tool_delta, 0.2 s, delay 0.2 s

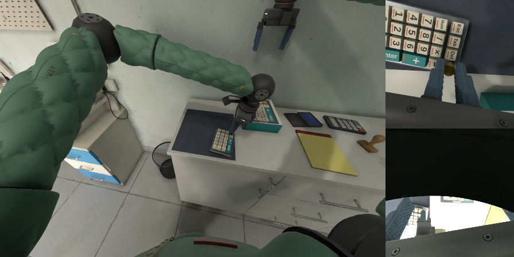R 326 140 637, 0 100 0, 99 0 11, 110. L 176 406 407, -20 98 7, 34 0 94, 16. Camera 465, 0 70 71, 100 0 0

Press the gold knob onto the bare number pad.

R500500500500500500500 L499500507500500500495
